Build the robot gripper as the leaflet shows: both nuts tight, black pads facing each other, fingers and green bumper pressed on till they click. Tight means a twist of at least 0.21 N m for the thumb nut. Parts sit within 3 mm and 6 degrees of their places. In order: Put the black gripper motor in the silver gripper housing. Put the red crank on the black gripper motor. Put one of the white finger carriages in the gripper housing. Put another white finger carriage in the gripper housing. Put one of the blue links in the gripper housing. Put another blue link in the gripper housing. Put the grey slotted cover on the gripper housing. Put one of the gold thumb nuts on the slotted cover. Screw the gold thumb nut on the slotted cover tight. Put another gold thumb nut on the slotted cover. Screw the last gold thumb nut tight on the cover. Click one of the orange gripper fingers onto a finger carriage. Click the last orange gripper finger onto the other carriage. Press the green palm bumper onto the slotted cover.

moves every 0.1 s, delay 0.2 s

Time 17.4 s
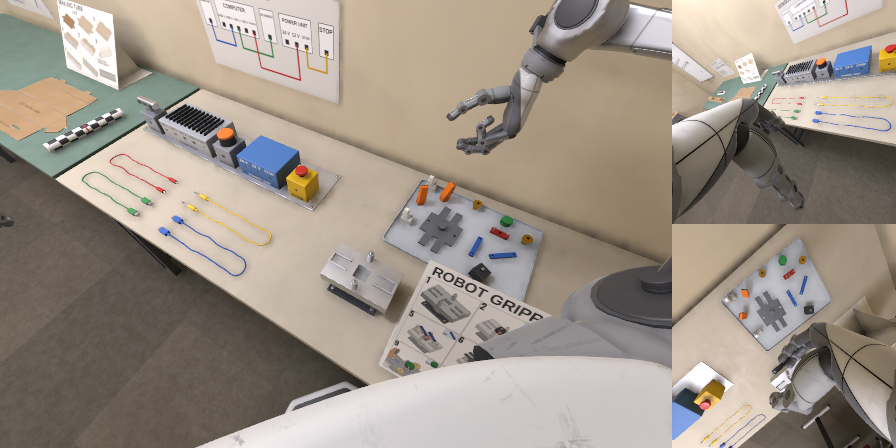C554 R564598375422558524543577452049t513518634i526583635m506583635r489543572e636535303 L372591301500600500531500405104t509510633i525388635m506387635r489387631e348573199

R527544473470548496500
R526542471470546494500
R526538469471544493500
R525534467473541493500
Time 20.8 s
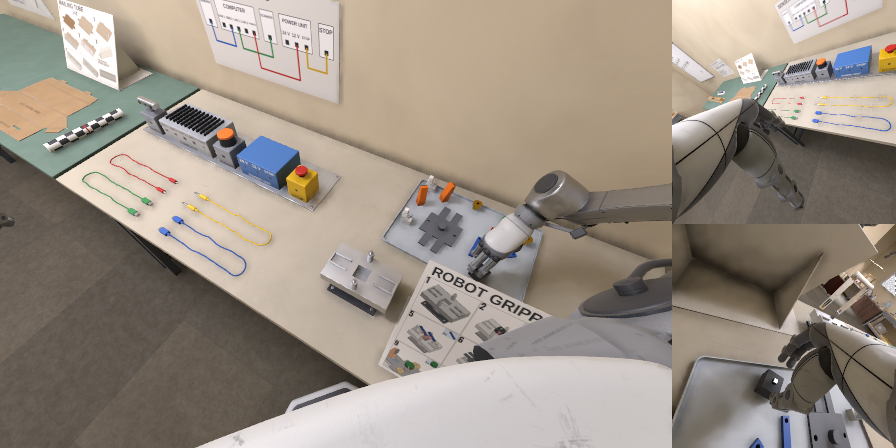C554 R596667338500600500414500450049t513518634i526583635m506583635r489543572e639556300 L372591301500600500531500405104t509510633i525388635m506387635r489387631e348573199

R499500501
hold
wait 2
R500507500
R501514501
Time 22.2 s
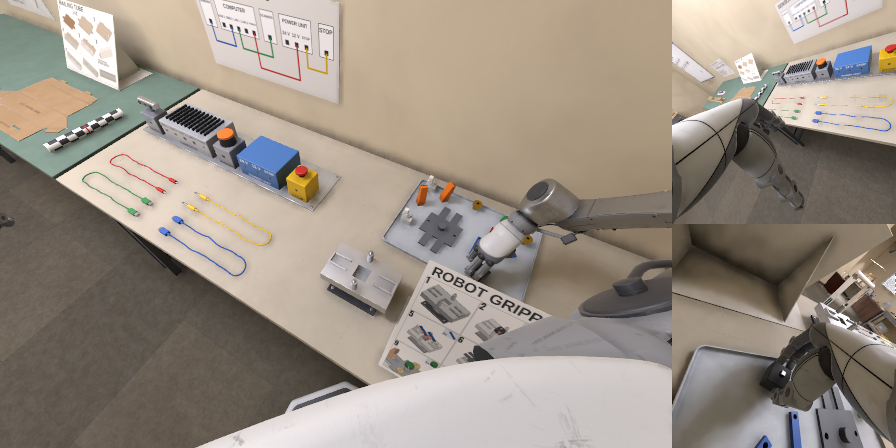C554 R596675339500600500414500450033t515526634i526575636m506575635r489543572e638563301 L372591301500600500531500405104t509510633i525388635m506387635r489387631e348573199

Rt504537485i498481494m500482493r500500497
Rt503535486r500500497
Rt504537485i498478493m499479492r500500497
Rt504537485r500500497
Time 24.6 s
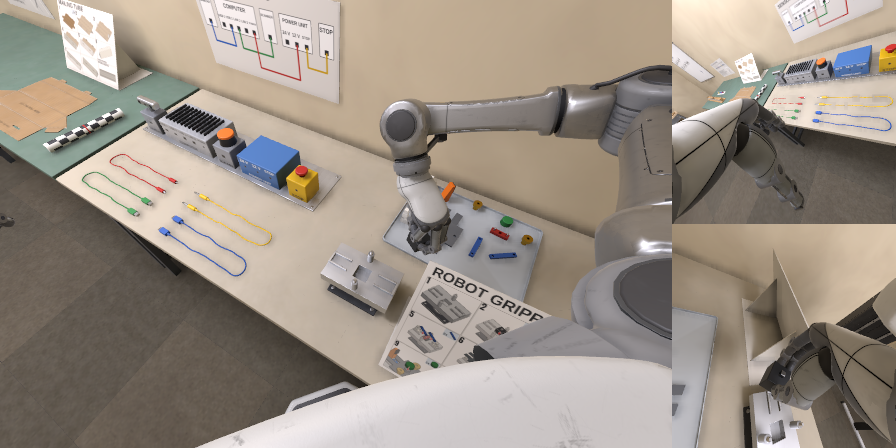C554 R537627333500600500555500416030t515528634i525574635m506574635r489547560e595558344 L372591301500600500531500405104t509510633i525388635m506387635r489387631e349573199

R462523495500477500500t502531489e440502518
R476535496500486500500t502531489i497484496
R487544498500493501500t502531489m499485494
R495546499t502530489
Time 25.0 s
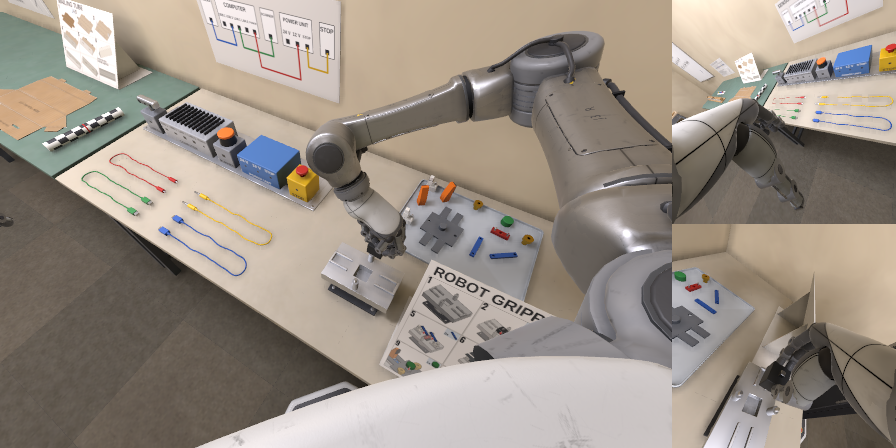C554 R518634332501600500585499447030t515528634i526574635m507574635r489547560e570557353 L372590301500600500531500405104t509510633i525388635m506387635r489387631e350572199

R500542499t502529490i498485496
R501529498t502529490
R501517498t502528491m500486495
R501508499t501528491
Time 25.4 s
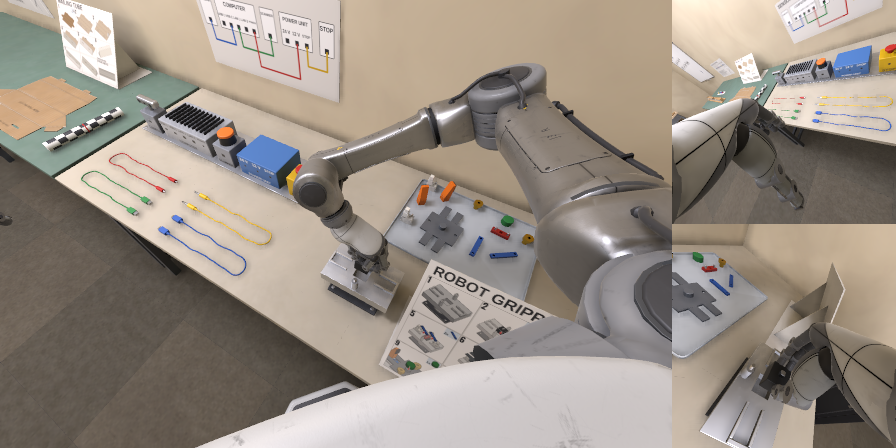C554 R515652331501600499587499450030t515528634i525574636m507574635r489547560e565568352 L372590301500600500531500405104t509510633i525388635m506387635r489387631e349572199

R502503500t501528491
R502501500t501528491i499486496
Rt501528491
R501499499t501528491
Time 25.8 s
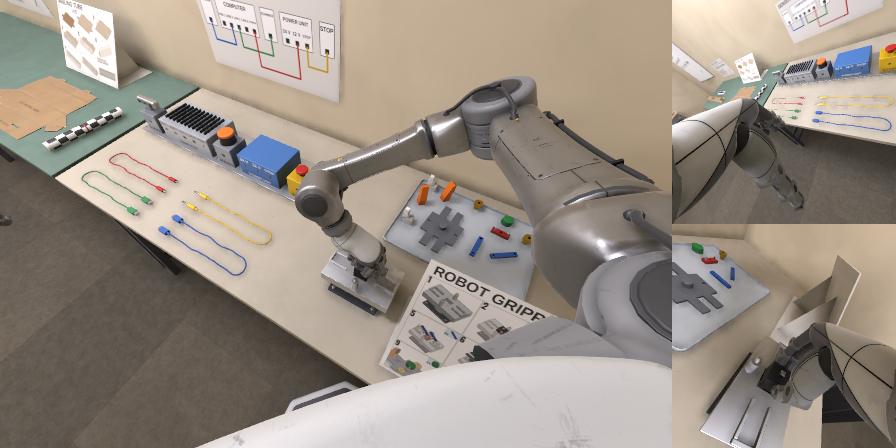C554 R515656331500600499587500450030t515528634i525574636m507574635r489547560e565570351 L372590301500600500531500405104t509510633i525388635m506387635r489387631e349572199

Rt501528491
Rt501528490
Rt502529490
R502499499t502529490
Rt502532489i498484495m499484494
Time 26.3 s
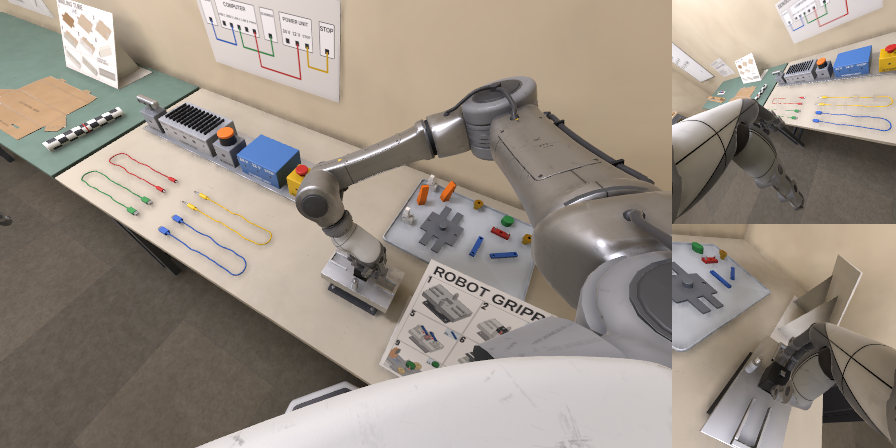C554 R515656331500600500587500450030t515528634i526574635m507574635r489547560e565570351 L372590301500600500531500405104t509510633i525388635m506387635r489387631e349572199

Rt502532488
R502499499500499500500t502532488
Rt502532488
Rt502531489i498485495
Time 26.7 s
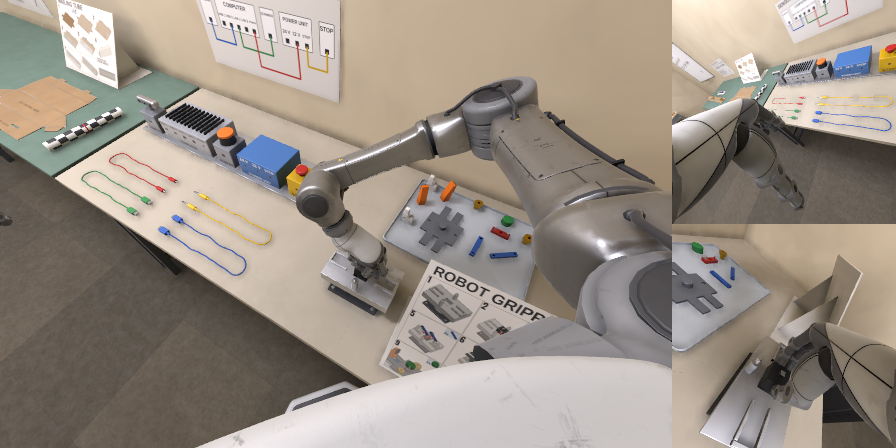C554 R515656331500600499587500450030t515528634i526574635m507574635r489547560e565570351 L372590301500600500531500405104t509510633i525388635m506387635r489387631e349572199

R501500499500501500500t502531489m499485494
R500501499500502500500t502530489
R500503499500503500500t502530490
R500504499t502530489
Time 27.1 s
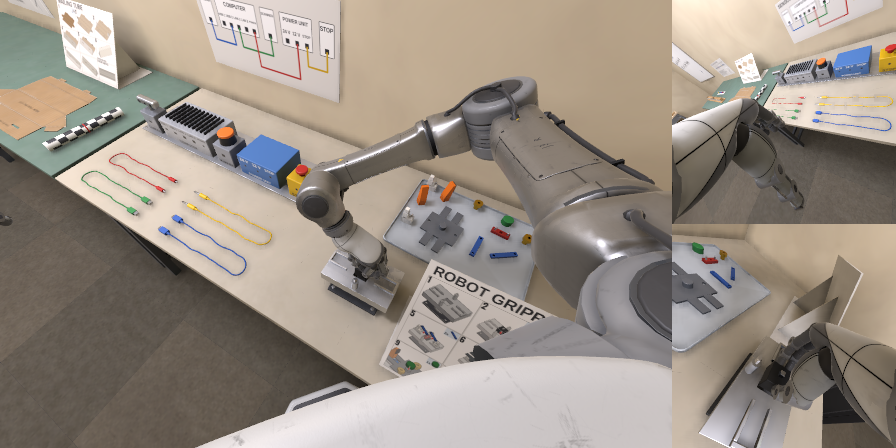C554 R515656331500600499586499449030t515528634i526574635m508574635r489547560e565570351 L372590301500600500531500405104t509510633i525388635m506387635r489387631e349572199

R501505499t502531489
R501505499t502531489
R501505499t502531489
R501505499t502531489
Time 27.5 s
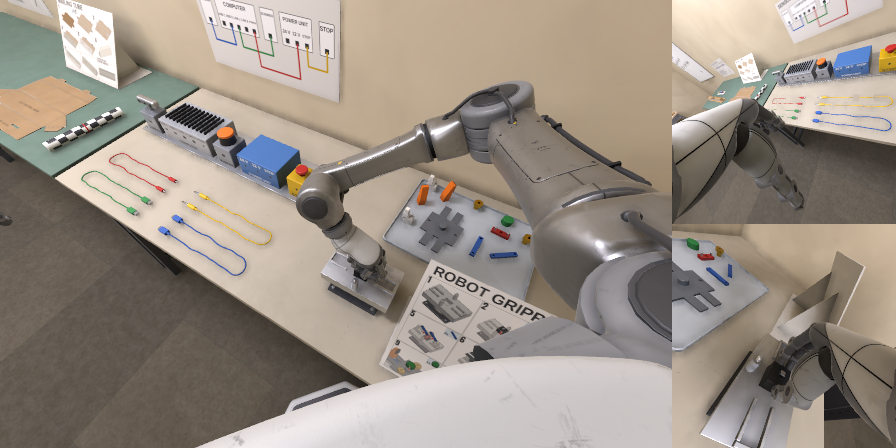C554 R515658331500600499585499448030t515528634i526574635m508574635r489547560e565572351 L372590301500600500531500405104t509510633i525388635m506387635r489387631e349572199

R502505499t502531489
R502505499t503531489
R501505499t503531489
R501505499t503531489
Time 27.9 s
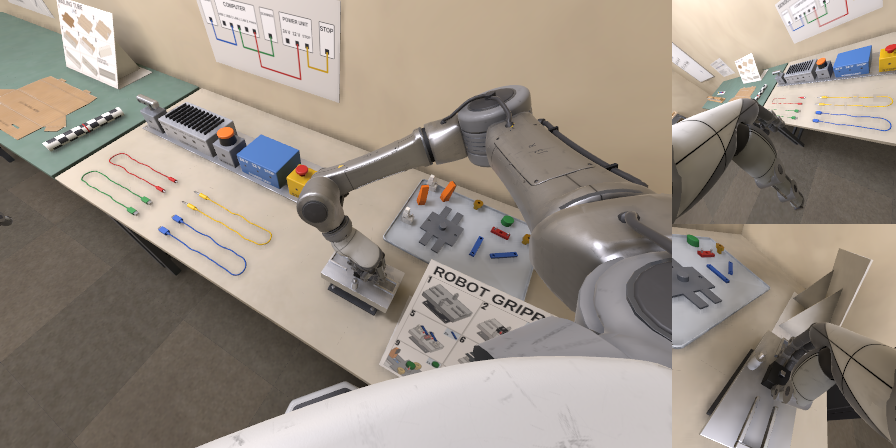C554 R515661331500600499585499448030t515528634i526574635m508574635r489547560e564573351 L372590301500600500531500405104t509510633i525388635m506387635r489387631e349572199

Rt503531489
R501499499t503531489
Rt503531489
Rt503531489
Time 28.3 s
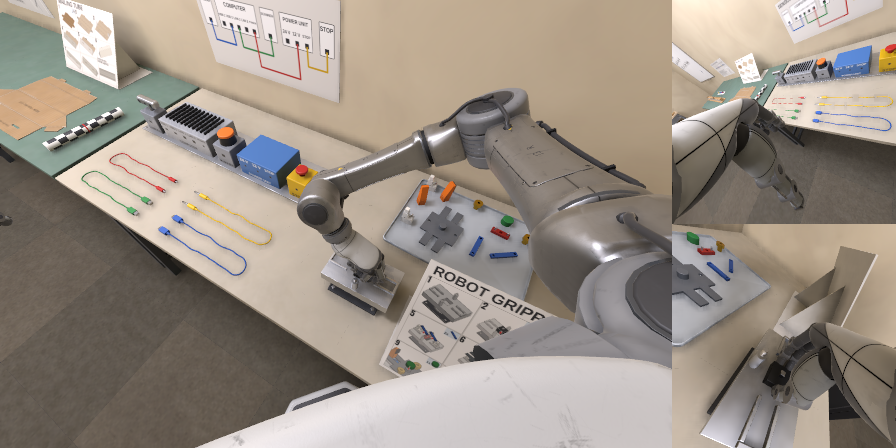C554 R515662331500600500585500448030t515528634i526574635m508574635r489547560e564574351 L372590301500600500531500405104t509510633i525388635m506387635r489387631e349572199

Rt503531489m498485494
Rt503531489
Rt503531489
Rt502525492i498488497m500488496
Rt501510498i499495499m500495499
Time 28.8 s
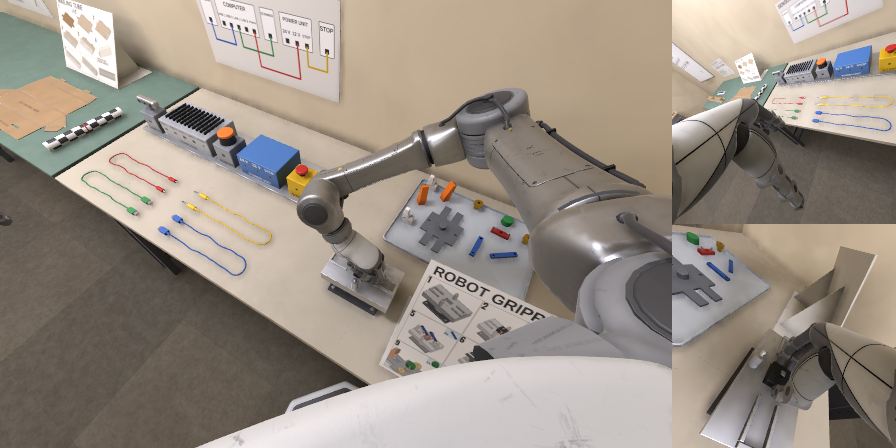C554 R515662331500600499585499448030t515528634i526574635m506574635r489547560e564574350 L372590301500600500531500405104t509510633i525388635m506387635r489387631e349572199

Rt500499500i501500500m501500500
Ri500501500m500501500
hold
Rt500500499i500501500m499501500
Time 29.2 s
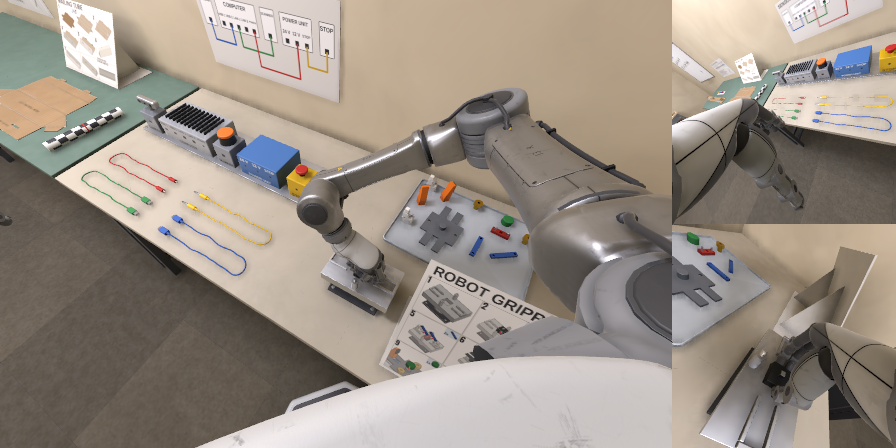C554 R515662331500600499585499448034t514526634i527575635m507576635r489547560e564574351 L372590301500600500531500405104t509510633i525388635m506387635r489387631e349572199

Rt500498500i500502500m499502500
Rt499494500i500505500m500505500r500499503
Rt499495500m500506499r500498506
Rt500498500i499502500m500506500r500497507
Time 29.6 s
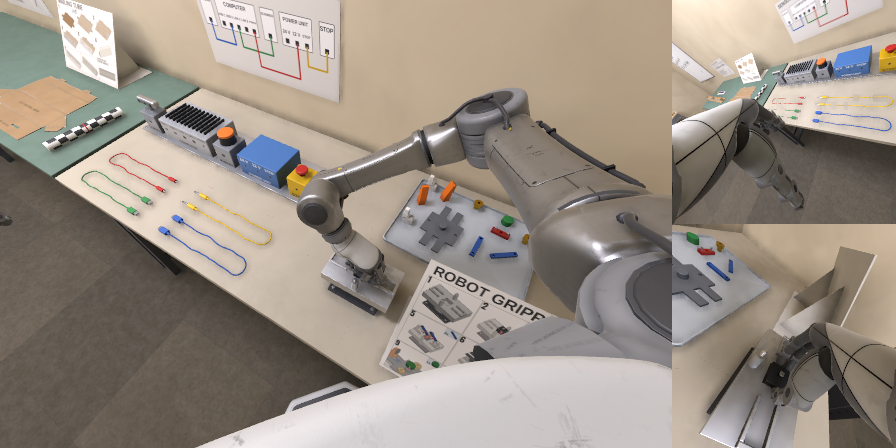C554 R515662331500600499585499448038t514523634i527578635m506577635r489546561e564574351 L372590301500600500531500405104t509510633i525388635m506387635r489387631e349572199

Rm500506500r500498507
hold
Rm501505501r500500503
Rm501505502
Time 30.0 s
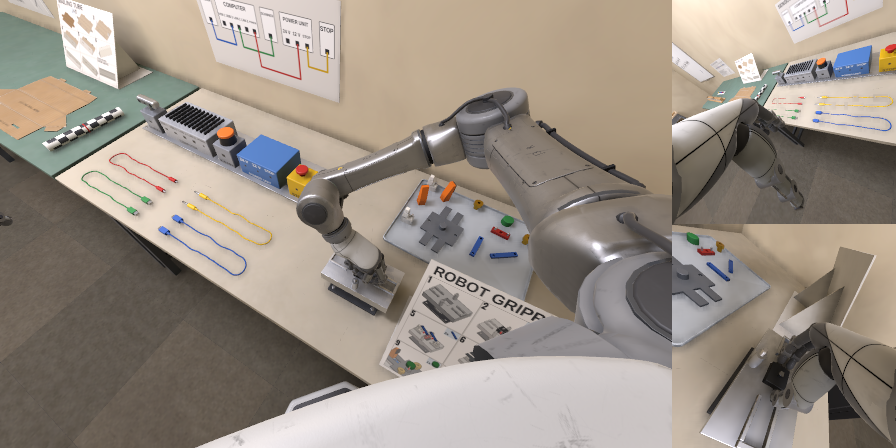C554 R515662331500600499585499448043t514521634i526580635m506580634r489543570e564574351 L372590301500600500531500405104t509510633i525388635m506387635r489387631e349572199

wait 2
R502500500m500505502
R502493500m500506502
R503483500
R506472503501503501500
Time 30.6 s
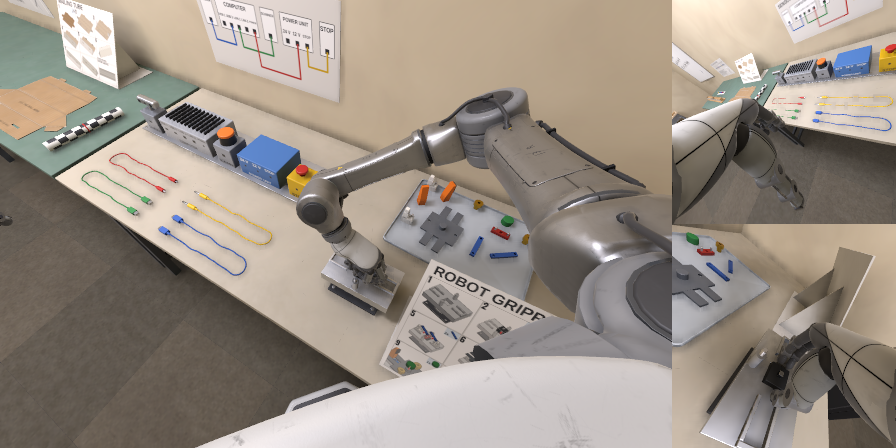C554 R515661331501600499585499448044t514521634i526580635m507583636r489544571e564573351 L372590301500600500531500405104t509510633i525388635m506387635r489387631e349572199

R510465507500507500500i500499500m500497499
R519468515500517500500t501504501i500495500m500492499
R527476524500527500500m500493499
R534486530499536500500i500495500m500494499
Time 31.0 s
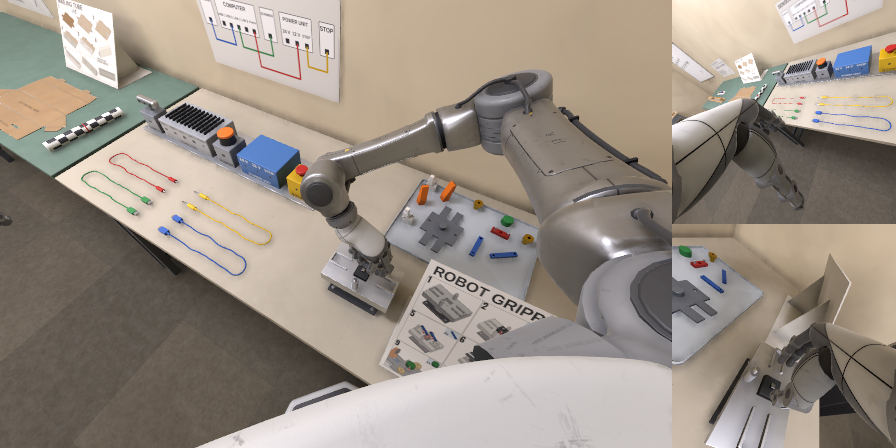C554 R519648334500600500578500438042t514522634i526579635m507583636r489544571e573565351 L372590301500600500531500405104t509510633i525388635m506387635r489387631e349572199

R536494532499542500500t501503500m500494500
R534500530500545500500t501508498i500496499m500496499
R532502528501546500500t500501500i500499500m500499500
R529502526501546501500t500501500m500499500
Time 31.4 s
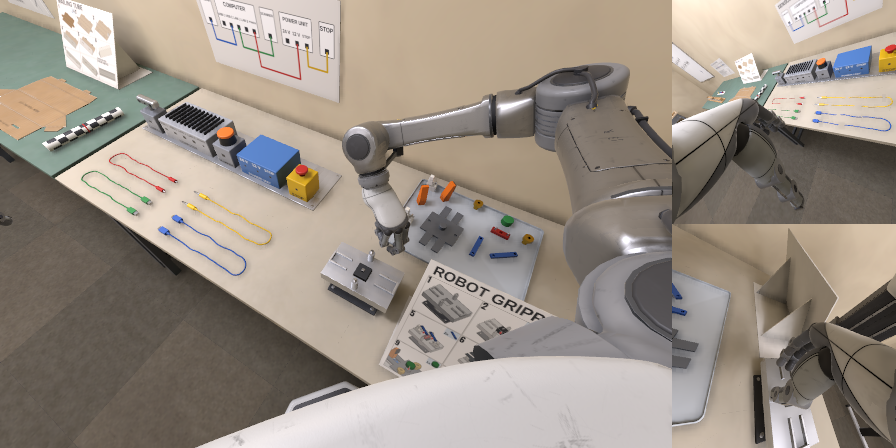C554 R532645347500600499531499405030t515528634i526573635m507575635r489544571e592562345 L372590301500600500531500405104t509510633i525388635m506387635r489387631e349572199

R528503524501545501500t500498501
R528503523500545501500t500499500i500501500
R527503522500545500500
R527503520501545500500e532495474
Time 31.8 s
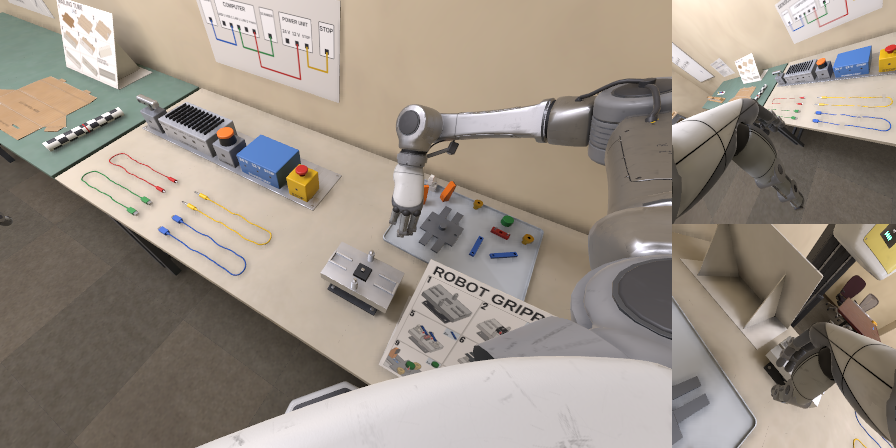C554 R544646358500600499466499406030t515528634i526573635m507574635r489544571e609562335 L372590301500600500531500405104t509510633i525388635m506387635r489387631e349572199

R528504518501545501500e532493472
R528504516501545501500e530492472
R529505514501546500500
R529505512501546500500
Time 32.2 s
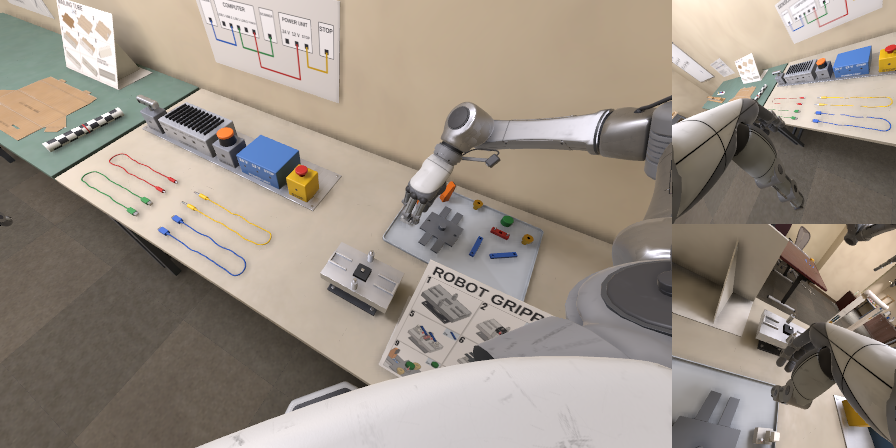C554 R555647366500600499415499447030t515527634i526574635m507574635r489544571e621559324 L372590301500600500531500405104t509510633i525388635m506387635r489387631e349572199

R530506510501545501500
R531506508501545501500
R531507506501546500500
R532508504501546500500
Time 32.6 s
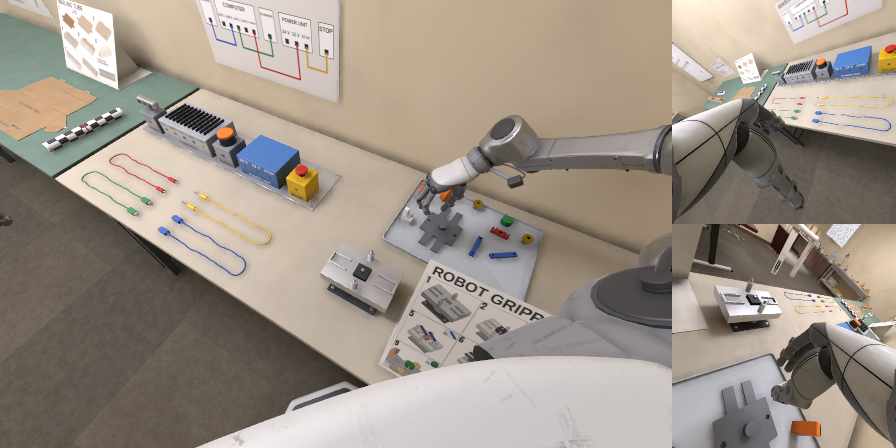C554 R568650372500600499401500510030t515527634i526574635m507574635r489544571e632555312 L372590301500600500531500405104t509510633i525388635m506387635r489387631e348572199

R532508502501545500500
R533508500501545500500
R534509499501546500500
R535509498501546500500
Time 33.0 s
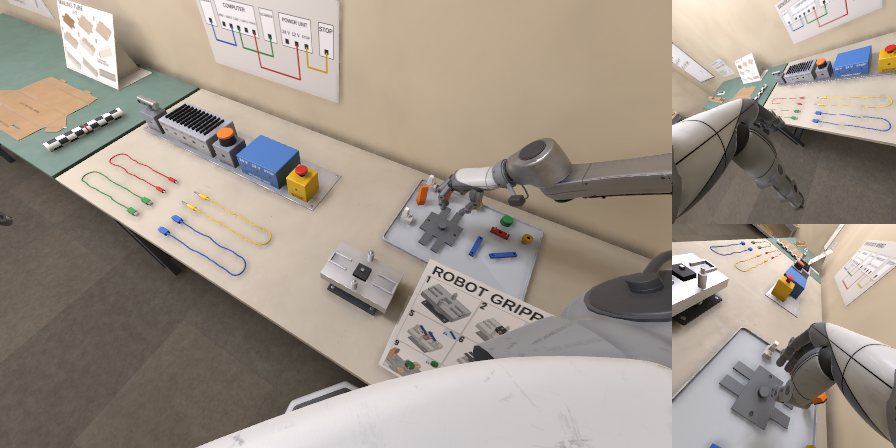C554 R582653374500600499428500570030t515527634i526574635m507574635r489544571e638548303 L372590301500600500531500405104t509510633i525388635m506387635r489387631e348572200

R536510498501545500500
R538511498501545499500
R541512497500545499500
R545515497500545499500
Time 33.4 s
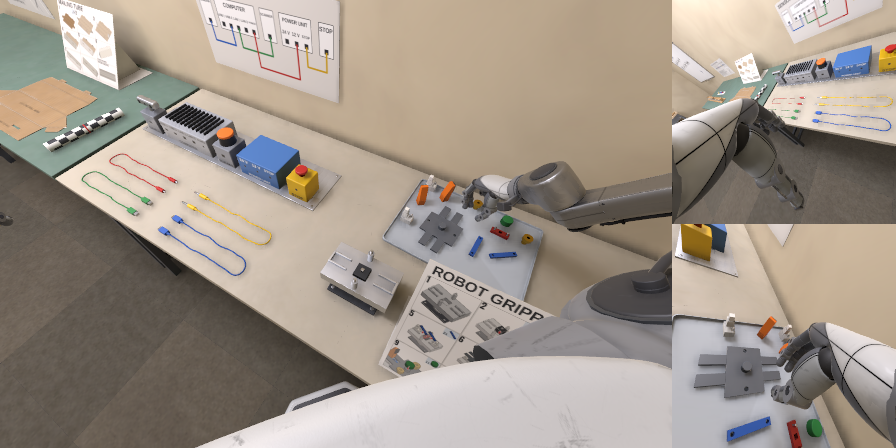C554 R597657374499600500486500599030t515527634i526574635m507574635r489544571e638544301 L372590301500600500531500405104t509510633i525388635m506387635r489387631e348572200

R547518497500544499500
R543521497500536498500
R535523498500526498500
R520521498500515499500
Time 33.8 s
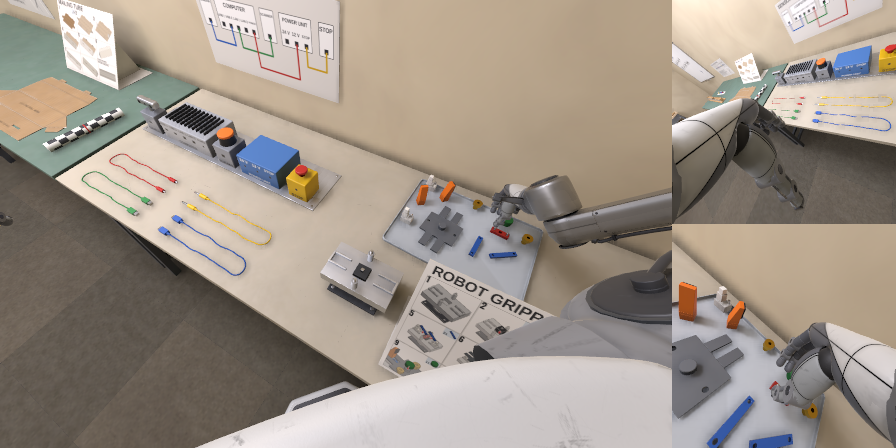C554 R617664374499600500546500589030t515527634i526574635m507574635r489544571e638547302 L372590301500600500531500405104t509510633i525388635m506387635r489387631e348572200

R507516498
R500509499500501499500
R499504499e497504506
hold
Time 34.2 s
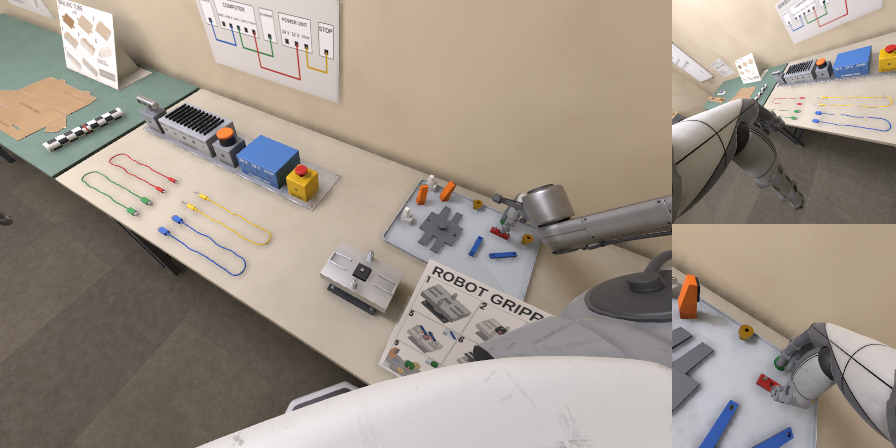C554 R622671374499600500557500582030t515527634i526574635m507574635r489544571e637553304 L372590301500600500531500405104t509510633i525388635m506387635r489387631e348572199

hold
hold
hold
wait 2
R499499499
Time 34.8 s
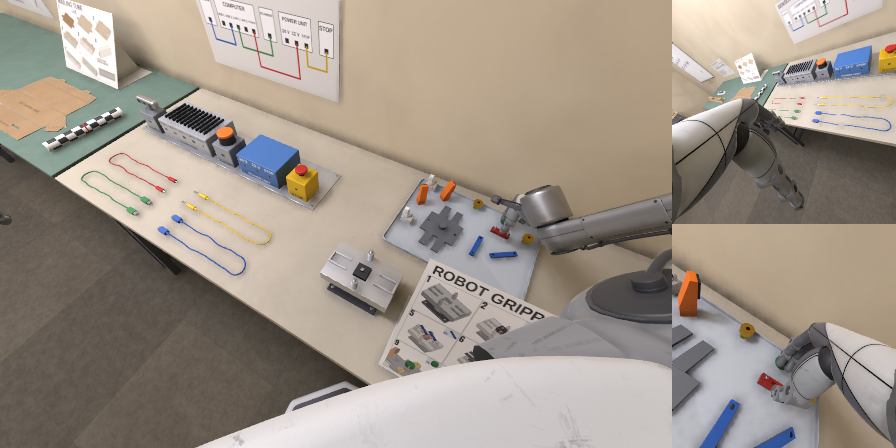C554 R622671374500600500557500582030t515527634i526574635m507574635r489544571e636552305 L372590301500600500531500405104t509510633i525388635m506387635r489387631e348572200

R498499499
hold
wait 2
R501507498
R502514497500501500500
